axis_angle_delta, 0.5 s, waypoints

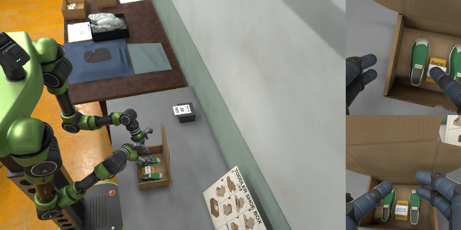R 453 -55 276, 75 16 -64, 14 -99 -9, 30, tips 0 -23 144, 12 24 145, -12 24 145. L 454 82 155, 32 10 -94, 11 -99 -7, 71, tips 0 45 146, 12 -44 147, -12 -44 147. Base. Camera 430 -758 1444, 13 62 -77, 98 -17 3

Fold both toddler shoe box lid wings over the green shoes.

right position: 6.1 6.4 9.3; rotation: 0.12 -0.98 0.14 29.8; gripper: 4.0; thumb: 0.0 -0.6 0.2; index: 0.0 0.4 0.1; middle: 0.0 0.4 0.1
left position: 1.8 11.9 3.6; rotation: -0.80 -0.33 0.51 19.5; gripper: 7.8; thumb: 0.0 0.3 0.0; index: 0.0 -0.4 0.0; middle: 0.0 -0.4 0.0
base: 0.0 0.0 0.0
